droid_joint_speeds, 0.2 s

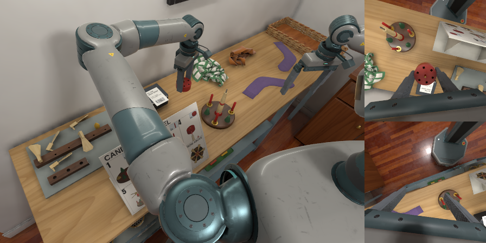R joints 93 61 -81 121 -83 99 -120, 501 -329 325, 0 0 -100, 0 100 0, 128. L joints 99 26 -104 90 -81 80 -67, 653 119 250, -1 1 -100, -78 63 1, 67. Torso joints 815. Base. Camera -1 299 885, 57 -17 -80, -18 -98 9

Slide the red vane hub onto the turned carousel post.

[0.00, 0.00, 0.00, 0.00, 0.00, 0.00, 0.00, 0.00, -0.02, -0.54, 0.07, -0.30, 0.03, 0.03, 0.37, 0.51, 0.000, 0.000, 0.000, 0.00]
